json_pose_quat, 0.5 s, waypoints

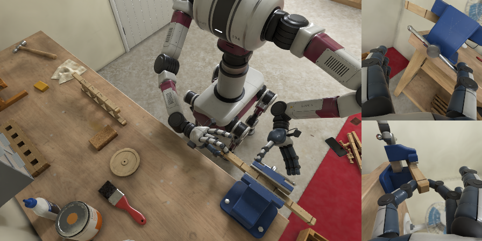R 565 303 918, 1 99 16, 0 -16 99, 14, tips 0 -17 143, 23 78 145, 0 15 146, -23 78 145. L 438 469 824, 87 44 -20, 49 -79 38, 126, tips 0 82 142, 23 -74 147, 0 -75 147, -23 -74 147. Camera 892 441 1629, -38 -41 -83, -67 74 -6
{"right": {"position": [0.565, 0.303, 0.918], "rotation": [0.004, 0.005, 0.647, 0.762], "gripper": 0.014, "thumb": [0.000, -0.017, 0.143], "index": [0.023, 0.078, 0.145], "middle": [0.000, 0.015, 0.146], "ring": [-0.023, 0.078, 0.145]}, "left": {"position": [0.438, 0.469, 0.824], "rotation": [0.024, -0.703, -0.324, -0.633], "gripper": 0.126, "thumb": [0.000, 0.082, 0.142], "index": [0.023, -0.074, 0.147], "middle": [0.000, -0.075, 0.147], "ring": [-0.023, -0.074, 0.147]}}

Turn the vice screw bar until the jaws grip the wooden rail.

{"right": {"position": [0.565, 0.303, 0.919], "rotation": [0.004, 0.005, 0.645, 0.765], "gripper": 0.000, "thumb": [0.000, 0.010, 0.130], "middle": [0.000, -0.026, 0.118]}, "left": {"position": [0.439, 0.508, 0.764], "rotation": [0.025, -0.705, -0.321, -0.632], "gripper": 0.125, "thumb": [0.000, 0.074, 0.145], "middle": [0.000, -0.074, 0.147]}}
